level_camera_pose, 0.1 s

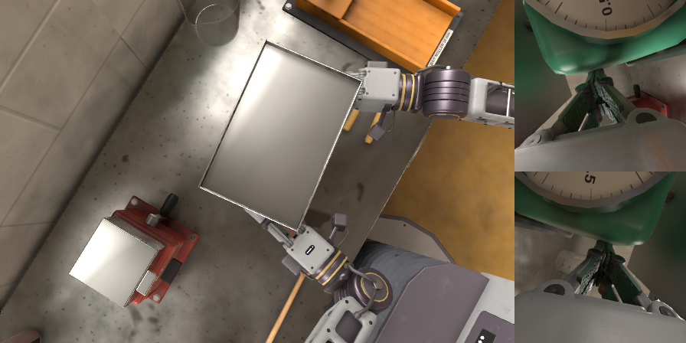R 97 733 209, -98 16 11, -15 -99 6, 0. L 6 736 0, -73 16 66, 15 99 -7, 0. Camera 1732, 0 100 8, 100 0 0
R524683302402516511485401506000 L501684250427516566515599493000

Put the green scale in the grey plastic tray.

R523687298401515506486401505000 L504688253430515569515599494000
